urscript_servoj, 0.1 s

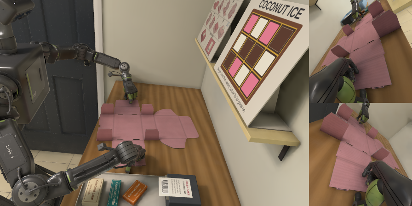R joints 35 40 -31 89 81 -73 -48, 498 -199 -2, 3 8 -100, 34 94 9, 28, tips 16 17 106, 16 76 108, 7 44 75, -10 40 66, -21 39 59. L joints 64 62 -78 78 121 -57 -72, 498 318 -2, 3 -8 -100, -34 94 -9, 27, tips 16 -17 106, 16 -76 107, 6 -43 74, -10 -40 66, -21 -39 60. Torso joints 408. Base. Camera 445 -849 706, 16 84 -51, 99 -13 10
servoj([0.6166, 0.7065, -0.5417, 1.5559, 1.4149, -1.2753, -0.8455]) # right
rq_move(181) # right
set_thumb([0.016, 0.017, 0.106]) # right
set_index([0.016, 0.076, 0.108]) # right
set_middle([0.007, 0.044, 0.075]) # right
set_ring([-0.010, 0.040, 0.066]) # right
set_little([-0.021, 0.039, 0.059]) # right
servoj([1.1107, 1.0877, -1.3598, 1.3548, 2.1177, -0.9869, -1.2653]) # left
rq_move(182) # left
set_thumb([0.016, -0.017, 0.106]) # left
set_index([0.016, -0.076, 0.107]) # left
set_middle([0.006, -0.043, 0.074]) # left
set_ring([-0.010, -0.040, 0.066]) # left
set_little([-0.021, -0.039, 0.060]) # left
set_torso([0.408])
set_base([0.000, 0.000, 0.0000])

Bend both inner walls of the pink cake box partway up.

servoj([0.6188, 0.6912, -0.5513, 1.5613, 1.4025, -1.2687, -0.8292]) # right
rq_move(180) # right
set_index([0.016, 0.076, 0.107]) # right
set_middle([0.006, 0.044, 0.075]) # right
set_ring([-0.010, 0.040, 0.065]) # right
set_little([-0.021, 0.039, 0.060]) # right
servoj([1.1071, 1.0821, -1.3616, 1.3769, 2.1071, -0.9695, -1.2422]) # left
set_middle([0.007, -0.043, 0.074]) # left
set_base([0.000, 0.000, 0.0001])
